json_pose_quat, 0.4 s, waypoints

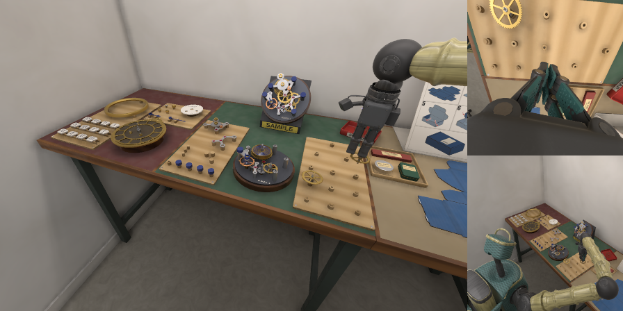R 668 -252 107, 0 0 -100, 92 -40 0, 3. Base. Camera 135 14 452, 78 14 -61, 17 -99 0
{"arm": {"position": [0.668, -0.252, 0.107], "rotation": [0.002, 0.837, 0.548, -0.001], "gripper": 0.003}, "base": [0.000, 0.000, 0.000]}

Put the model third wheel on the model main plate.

{"arm": {"position": [0.660, -0.085, 0.116], "rotation": [0.002, 0.836, 0.548, -0.003], "gripper": 0.000}}
